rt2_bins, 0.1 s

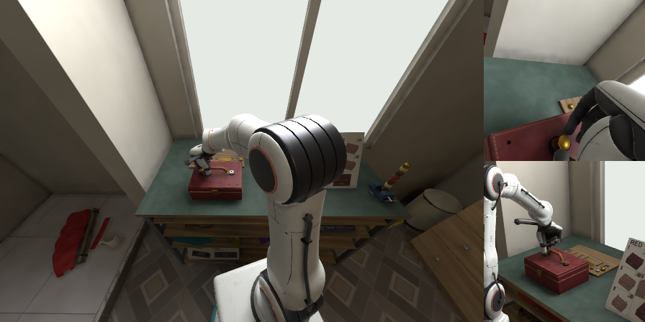R 630 150 109, 1 0 -100, 93 38 0, 13, tips 24 42 155, 24 91 156, 9 62 106, -14 57 94, -30 56 84. Base. Camera 21 132 709, 70 -22 -68, -30 -95 0

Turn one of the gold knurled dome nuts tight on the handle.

0 128 128 128 128 128 128 240 128 132 128 128 125 128 128 128 128 128 128 128 128 128 128 128 128 128
